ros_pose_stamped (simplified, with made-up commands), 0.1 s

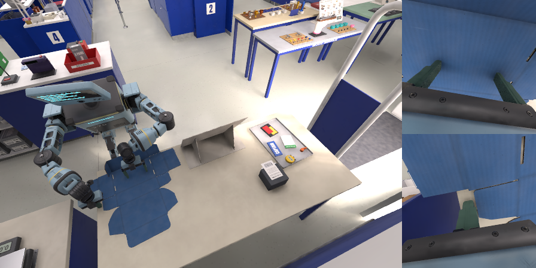R 669 -110 12, 0 0 -100, -8 100 0, 0. L 543 127 16, 19 0 -98, -1 100 0, 109. Base. Camera 1247 353 1065, -62 20 -76, 36 93 -5
right_pose: {position: {x: 0.6688, y: -0.1098, z: 0.0121}, orientation: {x: 0.041, y: -0.999, z: -0.001, w: 0.002}}
right_gripper: {position: 0.0000}
left_pose: {position: {x: 0.5427, y: 0.1271, z: 0.0163}, orientation: {x: -0.005, y: 0.995, z: 0.000, w: 0.095}}
left_gripper: {position: 0.1093}
base: {forward: 0.0000, left: 0.0000, turn_left: 0.000}

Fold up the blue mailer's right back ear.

right_pose: {position: {x: 0.6701, y: -0.1093, z: 0.0101}, orientation: {x: 0.041, y: -0.999, z: -0.001, w: 0.003}}
right_gripper: {position: 0.0001}
left_pose: {position: {x: 0.5406, y: 0.1284, z: -0.0005}, orientation: {x: 0.002, y: 0.996, z: -0.002, w: 0.088}}
left_gripper: {position: 0.1097}
base: {forward: 0.0000, left: 0.0001, turn_left: 0.000}
